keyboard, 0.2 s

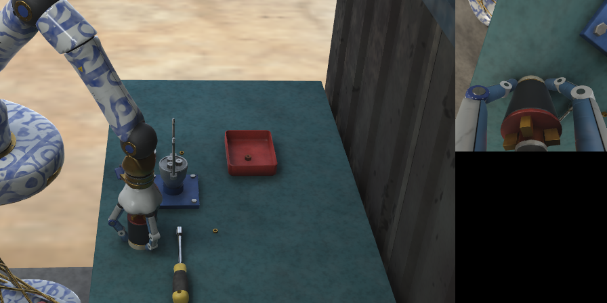R -139 1098 1252, 0 100 0, 100 0 8, 51, tips 0 -33 146, 29 17 146, -29 17 146. Base. Camera 1113, 3 57 82, 100 -4 0

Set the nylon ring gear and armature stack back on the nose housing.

> r1 x15 index 1 1 1 middle -1 1 1
